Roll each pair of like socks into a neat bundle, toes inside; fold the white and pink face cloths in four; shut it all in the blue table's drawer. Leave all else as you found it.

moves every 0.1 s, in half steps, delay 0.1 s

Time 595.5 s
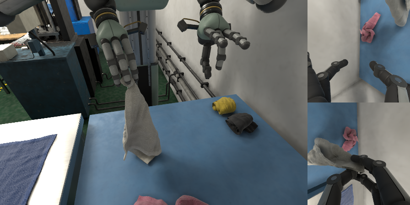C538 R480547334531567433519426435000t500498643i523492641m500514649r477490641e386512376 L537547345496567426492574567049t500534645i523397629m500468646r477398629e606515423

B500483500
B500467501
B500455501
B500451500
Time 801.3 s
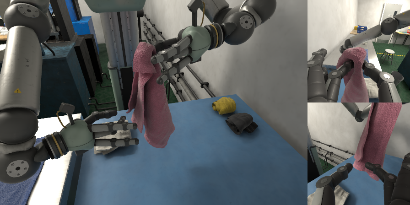C538 R469578332573511568568486428027t500477645i523600631m500522647r477603629e413522367 L495536342405517474474500597002t500512646i523422645m500493647r477417643e574537434

hold
hold
hold
hold
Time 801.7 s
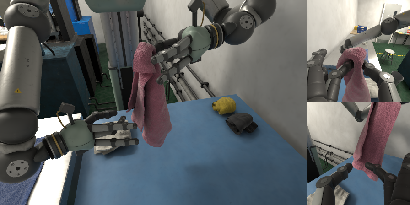C538 R469578332573511568568486428027t500477645i523600631m500522647r477603629e413522367 L495536342405517474474500597002t500512646i523422645m500493647r477417643e574537434

hold
hold
hold
hold
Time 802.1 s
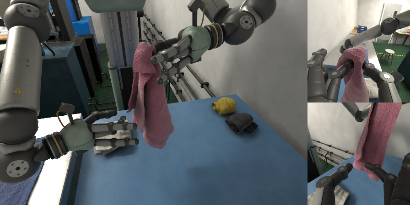C538 R469578332573511568568486428027t500477645i523600631m500522647r477603629e413522367 L495536342405517474474500597002t500512646i523422645m500493647r477417643e574537434

hold
hold
hold
hold
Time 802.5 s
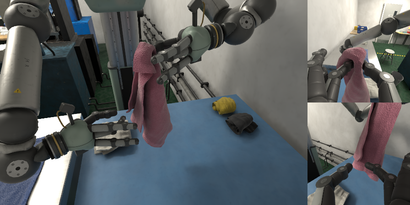C538 R469578332573511568568486428027t500477645i523600631m500522647r477603629e413522367 L495536342405517474474500597002t500512646i523422645m500493647r477417643e574537434

hold
hold
hold
hold
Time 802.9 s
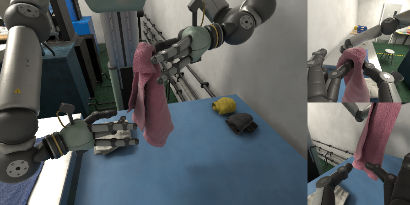C538 R469578332573511568568486428027t500477645i523600631m500522647r477603629e413522367 L495536342405517474474500597002t500512646i523422645m500493647r477417643e574537434

hold
hold
hold
hold
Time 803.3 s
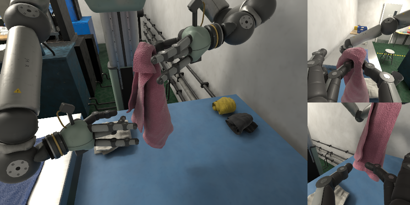C538 R469578332573511568568486428027t500477645i523600631m500522647r477603629e413522367 L495536342405517474474500597002t500512646i523422645m500493647r477417643e574537434

hold
hold
hold
hold
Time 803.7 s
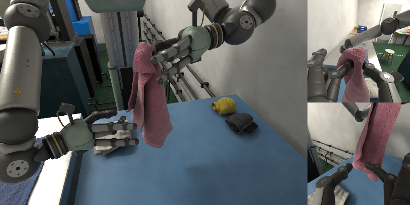C538 R469578332573511568568486428027t500477645i523600631m500522647r477603629e413522367 L495536342405517474474500597002t500512646i523422645m500493647r477417643e574537434

hold
R505496514i500502498m500499500
R511496522t500504499i500501499m500493498r500498501e484486490
R512496526t500501500i500502498m500498500r500499500e475482487
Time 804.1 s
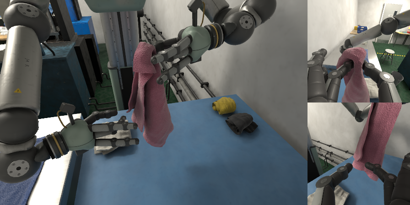C538 R471578333573511568568486428027t500477645i523600631m500522647r477603629e412520365 L495536342405517474474500597002t500512646i523422645m500493647r477417643e574537434

R512496526t500503499m500495498r500500501e476484489
R512496524t500500501i500504496m500502501r500502499e486488492 L497498503
R510496523r500501500
R512496524
